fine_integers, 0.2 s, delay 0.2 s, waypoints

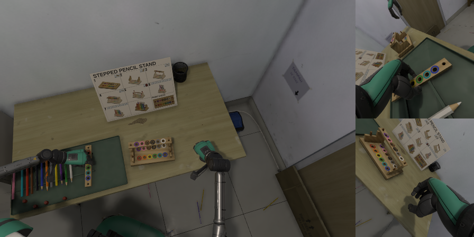R 607 -219 900, 10 -7 -99, 62 78 1, 24, tips 15 27 124, 21 66 125, 4 66 126, -13 67 122, -28 69 110. L 386 303 772, 7 -12 -99, -51 85 -14, 14, tips 15 -26 124, 15 -67 125, 7 -43 68, -10 -40 61, -21 -40 55. Base. Camera 271 -228 1937, 41 16 -90, 37 -93 1
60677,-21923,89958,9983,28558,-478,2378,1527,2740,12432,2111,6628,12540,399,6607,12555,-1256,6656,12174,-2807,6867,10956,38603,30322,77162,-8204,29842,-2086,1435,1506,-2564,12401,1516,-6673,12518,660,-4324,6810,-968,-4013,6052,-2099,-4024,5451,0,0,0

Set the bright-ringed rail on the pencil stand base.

60671,-21909,89893,9835,28599,-467,2404,1560,2746,12423,2115,6641,12539,402,6610,12559,-1248,6585,12178,-2802,6883,10957,38610,30329,78961,-8222,29812,-2057,12,1603,-3655,12196,1635,-5689,12295,662,-4325,6423,-965,-4104,5687,-2125,-4100,5192,11,-22,-3
